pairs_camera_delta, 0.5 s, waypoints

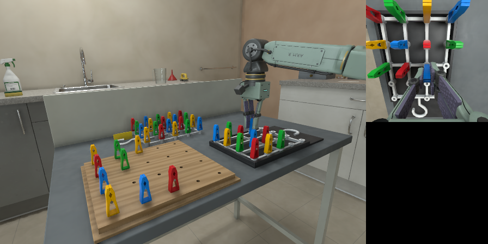R 247 5 699, 4 96 27, -50 -22 84, 12. Camera 281, -4 -96 -27

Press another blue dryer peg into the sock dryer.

position x=+1 y=+19 z=+6 rotation rx=+0.0 ry=+0.0 rz=+0.1 grip=-5
